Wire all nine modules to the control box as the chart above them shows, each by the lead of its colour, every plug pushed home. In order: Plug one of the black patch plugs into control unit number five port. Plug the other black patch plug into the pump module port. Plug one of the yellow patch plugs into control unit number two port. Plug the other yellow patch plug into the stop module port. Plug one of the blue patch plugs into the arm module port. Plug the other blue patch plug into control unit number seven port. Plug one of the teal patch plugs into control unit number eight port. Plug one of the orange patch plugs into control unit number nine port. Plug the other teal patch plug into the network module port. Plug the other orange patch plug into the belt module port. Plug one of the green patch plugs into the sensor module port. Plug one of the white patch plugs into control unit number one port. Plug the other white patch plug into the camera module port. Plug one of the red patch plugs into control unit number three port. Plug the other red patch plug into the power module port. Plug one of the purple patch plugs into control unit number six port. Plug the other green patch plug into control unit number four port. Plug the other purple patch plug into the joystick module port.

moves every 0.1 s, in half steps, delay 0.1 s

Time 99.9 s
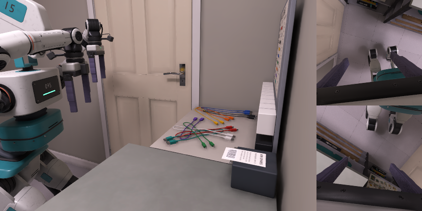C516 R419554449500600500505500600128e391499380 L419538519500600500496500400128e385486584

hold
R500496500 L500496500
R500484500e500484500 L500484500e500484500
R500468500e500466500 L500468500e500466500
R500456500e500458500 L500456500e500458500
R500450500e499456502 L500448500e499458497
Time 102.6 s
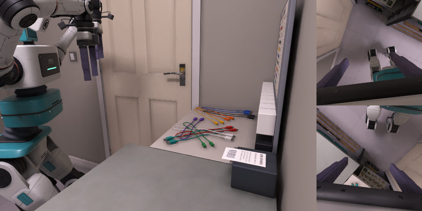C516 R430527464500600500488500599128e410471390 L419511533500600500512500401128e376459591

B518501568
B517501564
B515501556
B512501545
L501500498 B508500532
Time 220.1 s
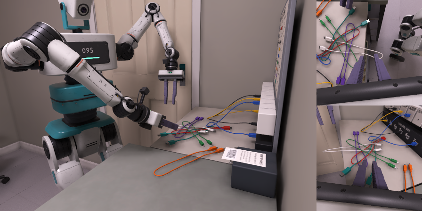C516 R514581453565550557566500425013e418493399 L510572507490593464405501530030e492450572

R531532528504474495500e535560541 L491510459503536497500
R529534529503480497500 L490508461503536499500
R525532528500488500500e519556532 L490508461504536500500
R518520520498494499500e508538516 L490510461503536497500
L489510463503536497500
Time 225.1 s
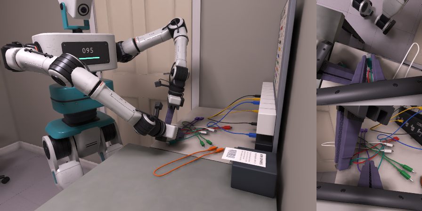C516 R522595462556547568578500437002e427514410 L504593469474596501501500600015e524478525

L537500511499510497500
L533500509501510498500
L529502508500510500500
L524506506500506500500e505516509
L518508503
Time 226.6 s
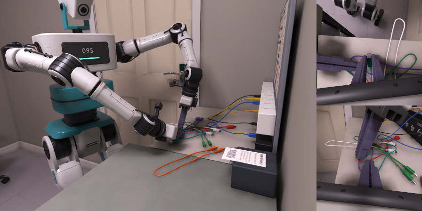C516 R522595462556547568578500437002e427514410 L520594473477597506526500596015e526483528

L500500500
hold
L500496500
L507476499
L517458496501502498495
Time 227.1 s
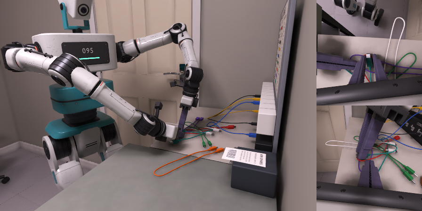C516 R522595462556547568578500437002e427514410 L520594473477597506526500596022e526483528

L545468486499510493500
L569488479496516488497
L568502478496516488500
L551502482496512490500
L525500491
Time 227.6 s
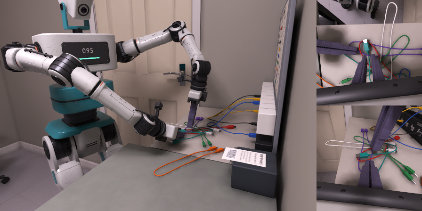C516 R522595462556547568578500437002e427514410 L535588469485599506536500593014e525482525

L508500497499502497500
hold
hold
L500502500501500498497
L496512500498500495500
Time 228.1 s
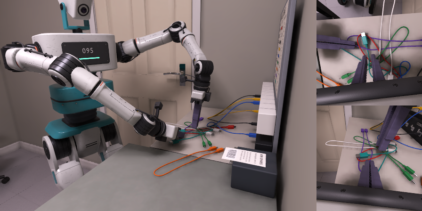C516 R522595462556547568578500437002e427514410 L537588468487599505538500592014e525482525

L491524501496500490500
L491524501495500491497e501502507
L494520500498500495500e503508503
L497520501e502506496
L500520500e502510494
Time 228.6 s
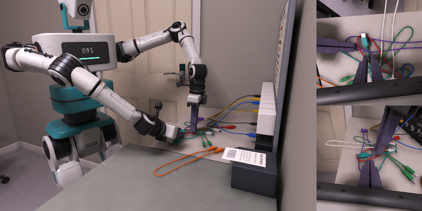C516 R522595462556547568578500437002e427514410 L535593468493600503538500592010e525482525

Le501506498
hold
L500500500
L500500500500500500490
hold
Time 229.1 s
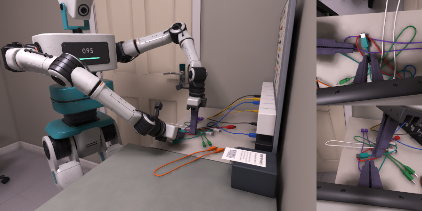C516 R522595462556547568578500437002e427514410 L535596468493600503538500592010e525483524

hold
hold
hold
hold
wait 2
R502486501 L502496501
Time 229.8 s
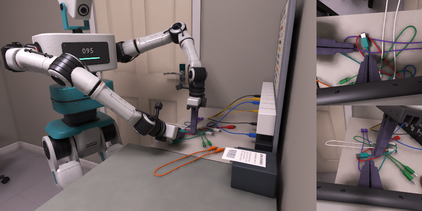C516 R522595462556547568578500437002e427514410 L535596468493600503538500592003e525483524

R502472501e493484486 L503494499
R502466501e492482484
R503468499e491484485 L501498498
R502468501502500501500e493488486
R503470499e492486488
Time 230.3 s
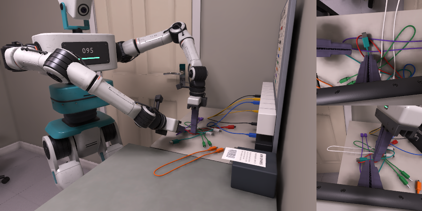C516 R522587462556547568577500437002e426510407 L536595468493600503538500592003e525483524

Re496494494
R500494500
hold
hold
hold
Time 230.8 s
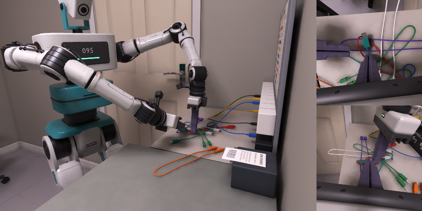C516 R522584462556547569577500437002e425508405 L535595468493600503538500592002e525483524

hold
R497494503 L503500499
R492488503
R487486505e488496482 L505498498
R484490508 L507496499
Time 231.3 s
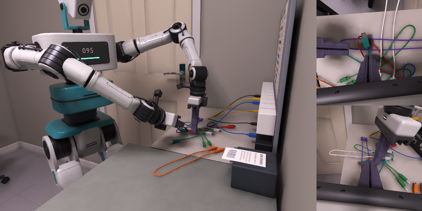C516 R521583462556547568577500437002e424507405 L536595468493600503538500592003e525483524

R482496508 L510494498
R482498508 L513492495
R485502505 L516490494
R488502504 L520486493
R492502503 L525482493
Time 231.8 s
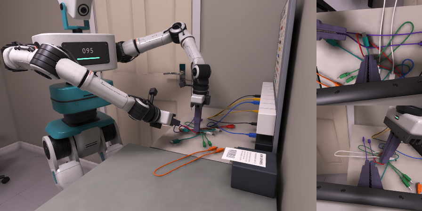C516 R517582465556547568577500437002e421507400 L540592466493600503538500592002e525483524

R496502500 L525480491
L523478492
L518478494
L510486496
hold
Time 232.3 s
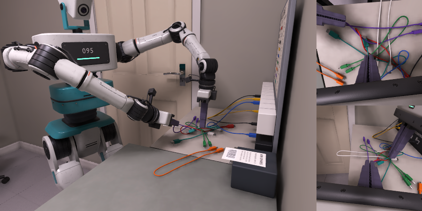C516 R516582465556547569577500437002e420507400 L545587464493600503538500592002e525482523

hold
hold
L512492498
L519484497
L517478496500498500500
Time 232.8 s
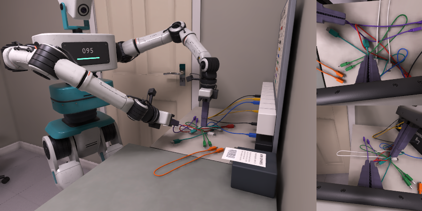C516 R516582465556547569577500437002e420507400 L547585464493600503538500592002e525482523

L510470496
L503462499500496500500
L497458501500494500500
L495460502500494500500
L496464500500496500500
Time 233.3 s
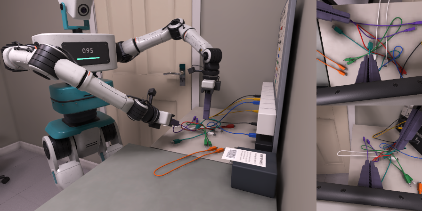C516 R516582465556547569577500437002e420507400 L548575464494600502534500594002e523477524

L497478501500498500500
hold
L500500500
hold
hold
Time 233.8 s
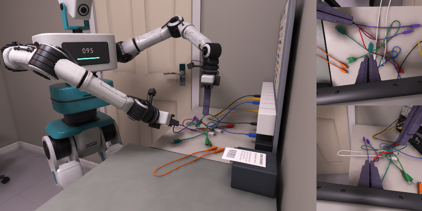C516 R516582465556547569577500437002e420507400 L548572464493600502533500594002e523476525

hold
R501514498 L498498506500498500500
R503528497 L495494511e502500516
R503532497 L495494513500496500500
R503530497 L495494513
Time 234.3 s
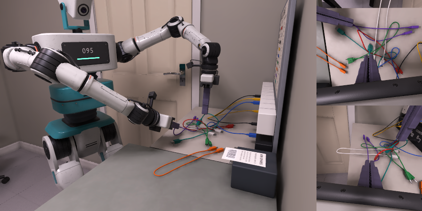C516 R516587464556547569578500437002e421511401 L547571466494600502532500595002e523475528

R502528496 L495494513500498500500
R502528496 L495494511500498500500
R501524498
R501520498 L499498502
R501512498
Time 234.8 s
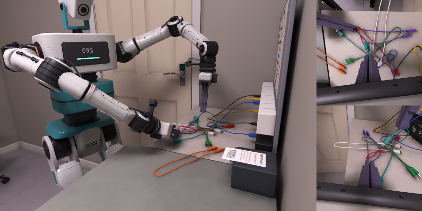C516 R517593463556547569578500437002e421516402 L546570468494600502530500595002e523474531

hold
hold
hold
hold
hold
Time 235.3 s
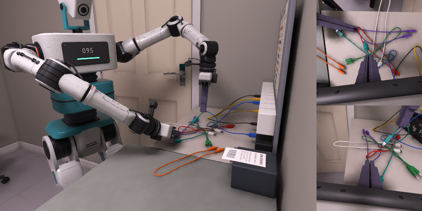C516 R517594463556547569577500437002e421517402 L546570468494600502530500595002e523474531

hold
hold
hold
hold
hold
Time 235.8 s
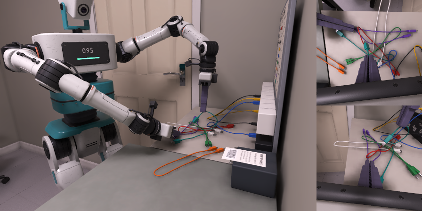C516 R517594463556547569577500437002e421517402 L546570468494600502530500595002e523474531

R500502500500500500512 L489502506500490500500
L477506514501480503500
L471506518501476503500
R499498497 L471506518499476502500
R493482491 L468508519499476502500
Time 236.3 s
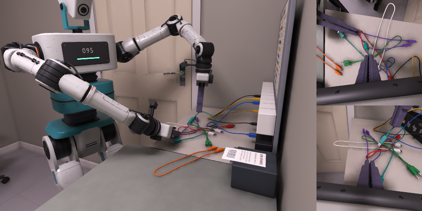C516 R517594463556547569577500437014e421517402 L540571471492600501514500599002e522472535

R486462486 L468508519501474503500
R481456479 L468506519501474503500
R472458473500502500500 L468506519501476503500
R455460462497506501500e457450454 L472508516501476503500e497498523
R438458450497508501503e440446447 L475510513501476503500e500504522
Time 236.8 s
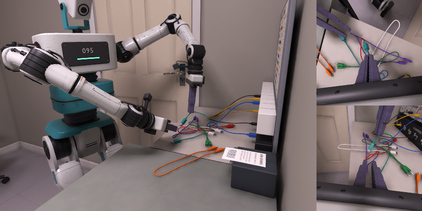C516 R509583456557548567576500435014e413506393 L532574477490600499489500599002e521471541

R429456442499508502500 L478510510499476502500e498500516
R426456439499508502505 L481512509500478500500
R424454438499508502500 L484514508500480500500
R427456441499508502500 L486514507500482500500
R440464451499506502500 L487514505500480500500
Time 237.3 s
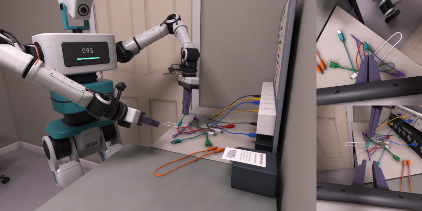C516 R491572441562549561570500429019e395495381 L527577479490599497471500596002e520470544

R456474464499504502500 L488516504500480500500
R475488481 L488518502500480500500
L488518502500480500500
L490520504500484500500
L490522502499486502500
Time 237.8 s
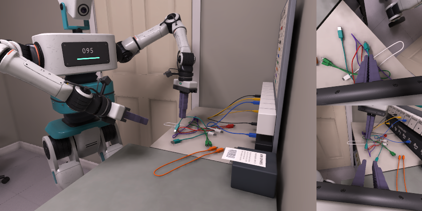C516 R483567435564550559568500427019e382488378 L524581480491599495453500588002e520469543

L488528502499490502500
L488534502500496500500
L491536501501498498500
L491536501500498500500
L491536501500496500500
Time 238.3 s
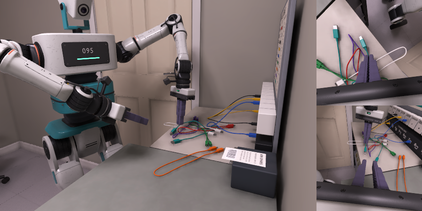C516 R483567435563550559568500427019e382488378 L521590480491599495447500585002e521471539

L493532501
L496518500
Le504508506
L500500500
hold
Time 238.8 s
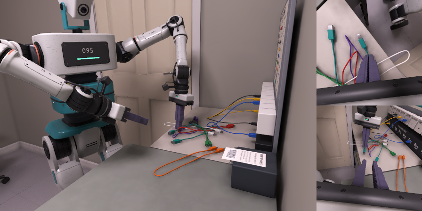C516 R483567435563550559568500427019e382488378 L519595481491599495446500584002e523474536

hold
L500500500500500500512
hold
hold
hold
hold
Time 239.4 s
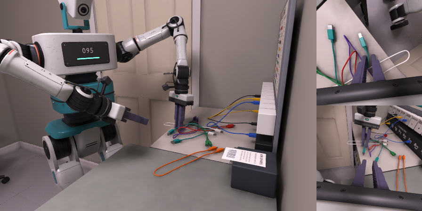C516 R483567435563550559568500427019e382488378 L519596481491599495446500584014e523474536

hold
hold
L500484500
L498458499
L496438498
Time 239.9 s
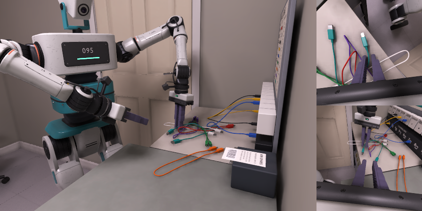C516 R483567435563550559568500427019e382488378 L519594481491599495446500584014e523473537

L498430499499498502504
L500422500495492507500
L500410500490484513505
R500500500 L502414501489482515500
L504430500492486514500
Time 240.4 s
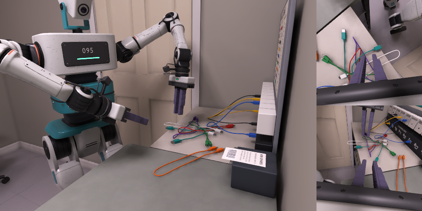C516 R483567435563550559568500427019e382488378 L519573480487599489441501580019e518467551

L503456499496490509500
L501482498
hold
hold
hold
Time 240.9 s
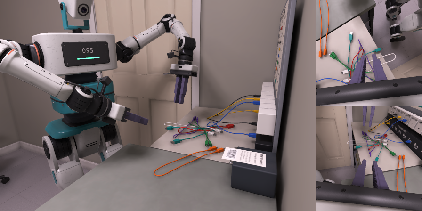C516 R483567435564550559568500427019e382488378 L520563480482597484435500576019e515467558

L502500501
L506498502500498500500
L508498506498496499500
L514496508496494500500
L518494510496490500500
L521494513496488498500e491500516
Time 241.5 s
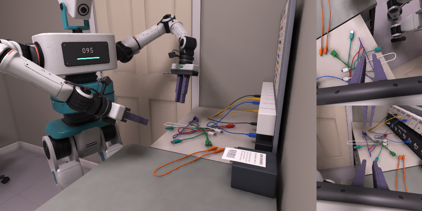C516 R483567435563550559568500427019e382488378 L522562481482597482433501574019e515469560

L524494514496486498500e490498520
L526492515494486500500e488502523
L530494517493484501500e488506530
L529494519493482501500e487510531
L528494521490480502500e485512535
